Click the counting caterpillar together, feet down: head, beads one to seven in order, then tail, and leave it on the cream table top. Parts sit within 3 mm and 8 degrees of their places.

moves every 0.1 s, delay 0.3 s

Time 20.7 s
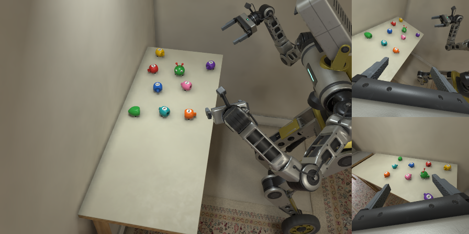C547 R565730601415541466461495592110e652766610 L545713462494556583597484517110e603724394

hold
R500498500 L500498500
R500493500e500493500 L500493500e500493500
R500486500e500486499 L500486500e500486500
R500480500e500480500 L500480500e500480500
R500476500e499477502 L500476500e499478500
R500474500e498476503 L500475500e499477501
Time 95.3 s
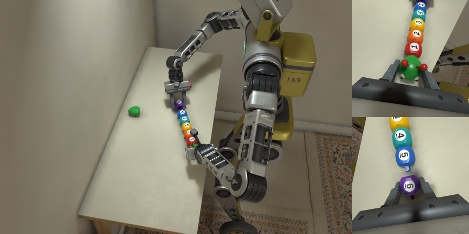C547 R506788535510593463404500473047e549712602 L522787469484574565597500524055e555708376

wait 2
R501500497500500499500
R501500494
R502500492
R502500492
R503500491
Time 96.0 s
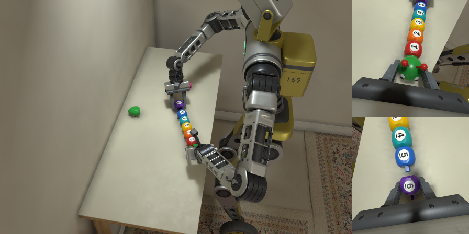C547 R506788534510592463404500473047e549713602 L522787469484574565597500524055e555708376

R503500490 L500500501
R503500487 L499500506
R503500486 L497500511
R505500482499500500500 L496499515
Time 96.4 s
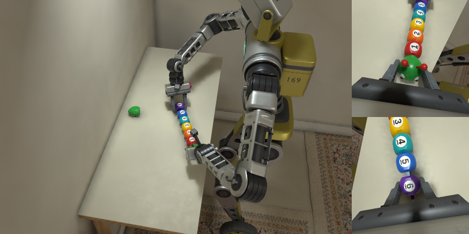C547 R507788531511592463404500473047e548713601 L522787469484574565597500524055e555708376

R505500480 L495499519
R506500479
R506500480 L496499518
R505500487 L498499510
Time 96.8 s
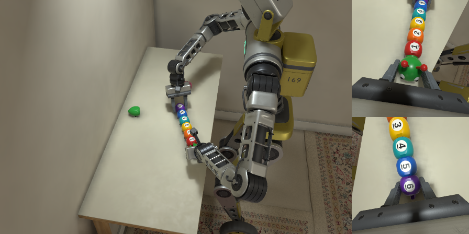C547 R507788529509594467403500474047e547714599 L522787469484576563597500524055e555709377

R503500495 L500499503
R502500500 L501499500
R500500505 L501500499
hold
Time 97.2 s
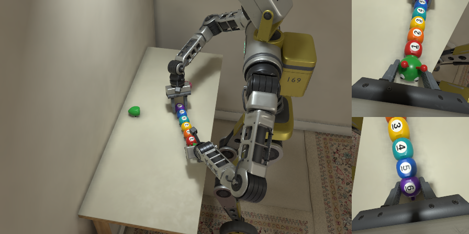C547 R507788529509594467403500474047e546714599 L522787469484576563597500524055e555709377

R499500505
L500500497
hold
R499500504500499500517
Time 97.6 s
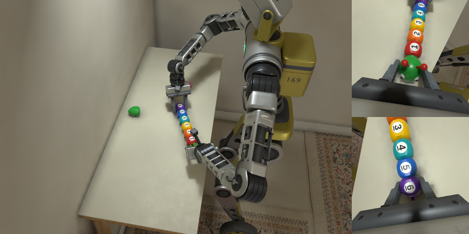C547 R507788529510593464403500474047e547714600 L522787469484574565597500524055e555709376

R499499504
hold
R500498501
R500498501
R500496501
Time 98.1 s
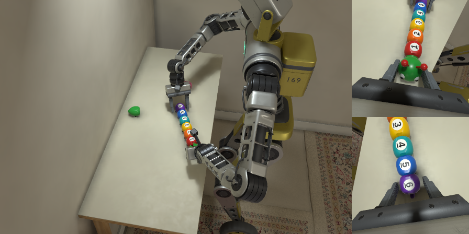C547 R507788530510593464404500474064e548714600 L522787469484574565597500524055e555708376

R500491503500499500514
R500479511499494499500
R500468521497489499500
R502468534495482498500
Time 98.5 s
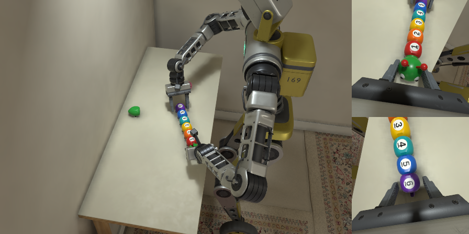C547 R507787530510593464404500473064e548713601 L522787469484574565597500524055e555708376

R505474544494477496500
R506481550493474495500
R506486552493473495500
R507491552494472495500
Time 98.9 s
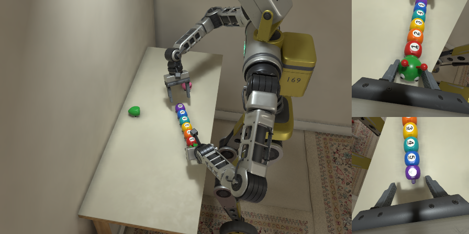C547 R508776539518591462409500458078e550707607 L522787469484574565597500524055e555708376

R508497550495473494500
R508508538496478494500
R507516524497484496500
R505515511499490498500
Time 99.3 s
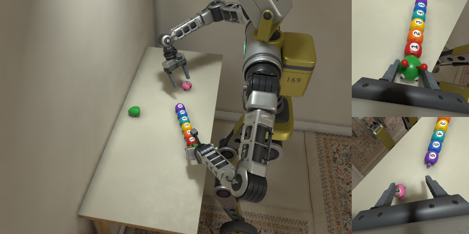C547 R510769562539585465432500426078e552702610 L522787469484574565597500524055e555708376

R502509503
hold
hold
R500501500
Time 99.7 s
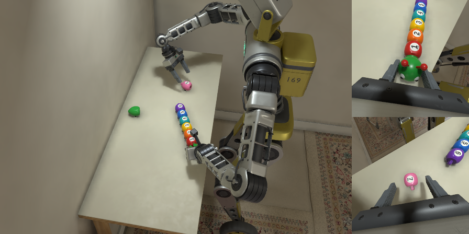C547 R513773573552581472453500412078e549703608 L522787469484574565597500524055e555708376

hold
hold
R502505499
R504511498500501500500
R507519497
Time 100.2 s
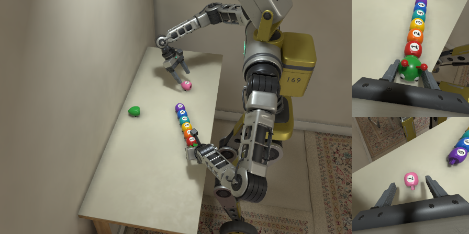C547 R513775573552581473453500412078e549703607 L522787469484574565597500524055e555708376

R508525496500502500500
R508524495
R507519497500501500488
R504512498
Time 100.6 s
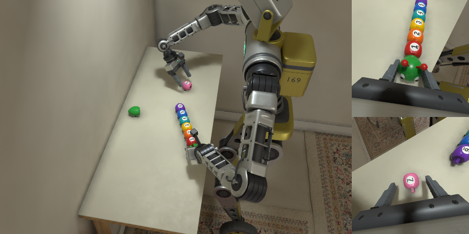C547 R515781572552581472452500412078e549705607 L522787469484574565597500524055e555708376

R502506499
R501503499
hold
R500500500
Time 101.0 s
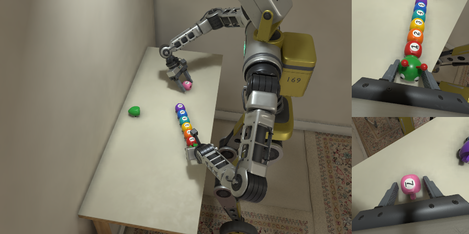C547 R518788571552581471451500413066e550709605 L522787469484574565597500524055e555708376

R500499500500500500468
hold
hold
hold
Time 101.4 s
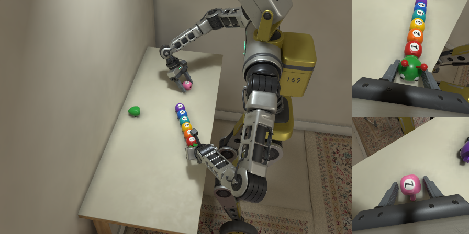C547 R518788571552581471451500413066e550710605 L522787469484574565597500524055e555708376

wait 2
R498496498500504500500
R495493493500509500500
R488494483500518500500
R482496473500527500500e501500501
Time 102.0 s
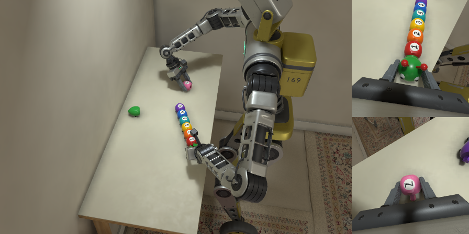C547 R518788571551581471451500413047e550709605 L522787469484574565597500524055e555708376

R478499468500531500500
R477500467500532501500
R479502467500530501500
R483503470499526500500
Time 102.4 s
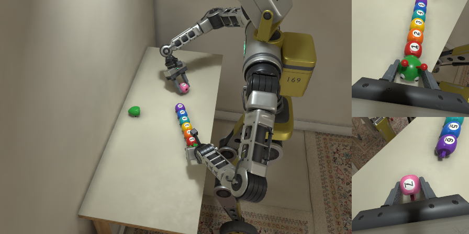C547 R512786562540581457426501432047e551709606 L522787469484574565597500524055e555708376

R490504474499519500500
R496505480500512500500
R499503488
R501502495500502500500
